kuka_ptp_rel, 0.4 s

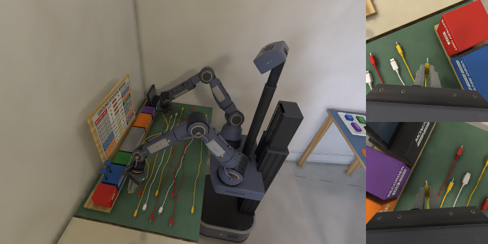R joints -9 40 -10 86 -48 52 90, 580 -290 65, 21 -37 -90, -87 -50 0, 10. L joints -16 42 -36 84 -24 41 67, 577 369 64, 21 37 -91, 87 -49 0, 10. Torso joints 398. Base. Camera 252 860 988, 11 -76 -65, -98 -18 4

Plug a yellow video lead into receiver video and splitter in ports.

R: PTP_REL {A1 -2.12, A2 -1.86, A3 3.38, A4 4.79, A5 -2.84, A6 -5.12, A7 -7.94}
R: GRIP(0.0)
L: PTP_REL {A1 1.35, A2 -4.35, A3 5.29, A4 4.82, A5 -2.81, A6 -5.66, A7 -12.57}
L: GRIP(0.0)
